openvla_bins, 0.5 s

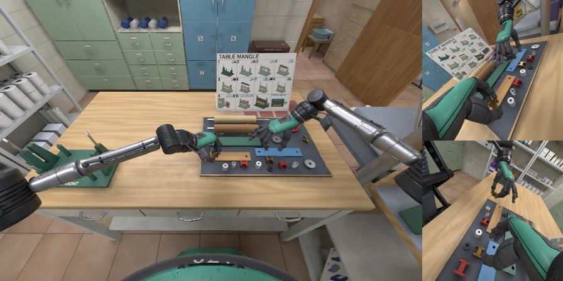R 248 27 625, -3 80 60, -100 -5 2, 38, tips 20 20 125, 21 73 125, 4 73 125, -15 134 108, -39 124 85. L 9 57 588, 25 65 72, -59 69 -42, 22, tips 21 -29 125, 22 -68 125, 4 -66 124, -16 -134 108, -39 -123 85. Base. Head 0 46. Camera 580, 0 -66 -75

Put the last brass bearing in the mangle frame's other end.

130 152 145 126 128 125 100 128 128 128 128 128 128 128 128 128 128 128 128 128 128 128 128 128 128 128 128 128 21 128 128 128 128 128 128 128 128 128 128 128 128 128 128 128 128 128 128 128 128
